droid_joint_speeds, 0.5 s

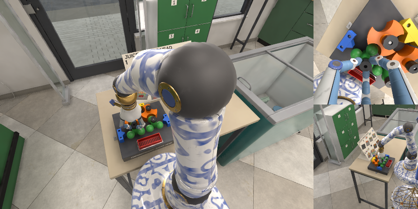R joints -28 6 -11 128 2 46 94, 373 102 114, 0 0 -100, 21 -98 0, 21, tips 0 -19 144, 16 8 144, -16 10 144. Torso joints 525. Base. Head -21 51. Camera 12 124 694, 59 -22 -78, -35 -94 0

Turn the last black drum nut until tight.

[-0.35, 0.02, -0.36, 0.00, 0.05, 0.01, 1.82, 0.95, 0.000, -0.033, 0.022, 0.045, 0.020, 0.038, -0.041, 0.029, 0.040, 0.000, 0.000, 0.000, 0.000, 0.00, 0.00]
